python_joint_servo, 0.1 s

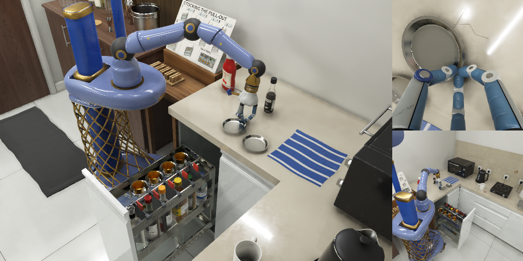R joints -25 66 -33 57 20 69 -70, 644 50 499, -8 -22 -97, 35 91 -23, 2, tips 0 -9 145, 6 6 144, -7 6 145. Torso joints 579. Base. Camera 980 -1163 1480, -33 69 -65, 90 43 1
arm.servo_j([-0.434, 1.150, -0.584, 1.004, 0.344, 1.207, -1.213])
arm.gripper.move(0.002)
arm.move_thumb(0.000, -0.009, 0.145)
arm.move_index(0.006, 0.006, 0.144)
arm.move_middle(-0.007, 0.006, 0.145)
torso.move(0.579)
base.move(0.000, 0.000, 0.000)

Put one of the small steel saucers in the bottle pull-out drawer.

arm.servo_j([-0.434, 1.124, -0.587, 1.001, 0.335, 1.233, -1.215])
arm.gripper.move(0.000)
arm.move_thumb(0.000, 0.002, 0.140)
arm.move_index(-0.003, -0.003, 0.138)
arm.move_middle(0.005, -0.004, 0.137)
